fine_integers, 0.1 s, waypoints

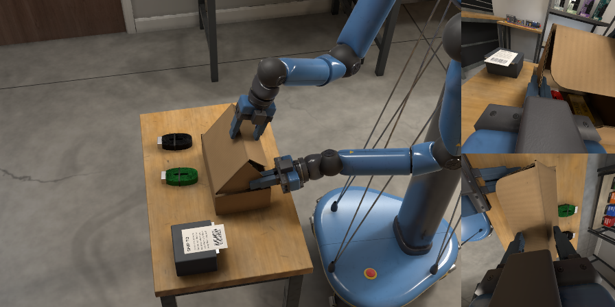R 547 63 199, 31 3 -95, 95 8 31, 61. L 537 172 115, 99 9 -13, 10 -100 2, 6. Base. Camera 687 1155 1351, -6 -66 -75, -99 11 -1
54676,6270,19867,19634,21469,3394,6148,53668,17212,11456,-23173,-1319,-20404,613,0,0,0

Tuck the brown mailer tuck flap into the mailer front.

55554,6225,18960,19782,21621,3078,6138,53687,17204,11489,-23147,-1336,-20421,0,-16,64,2
